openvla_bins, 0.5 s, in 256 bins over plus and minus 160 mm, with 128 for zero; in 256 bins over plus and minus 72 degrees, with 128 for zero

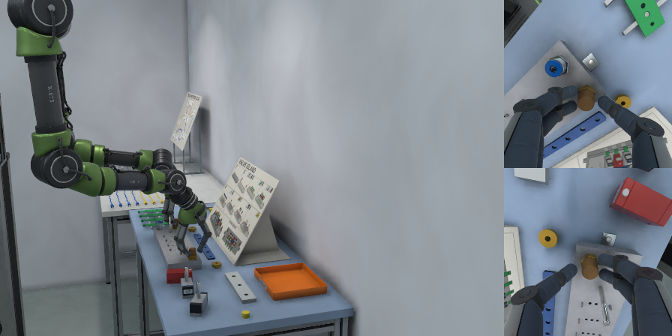R -182 252 1676, 0 98 21, -85 11 -52, 28, tips 0 -23 145, 12 22 147, -12 22 147. L -276 189 1972, 1 98 20, 47 -18 87, 27, tips 0 22 145, 12 -22 147, -12 -22 146. Base. Camera 1453, 0 -98 -21

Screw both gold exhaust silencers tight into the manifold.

128 128 128 128 128 128 57 128 128 128 128 128 128 128 128 128 128 128 129 129 95 121 56 128 128 128 128 128 128 128 128 128 128 128 128
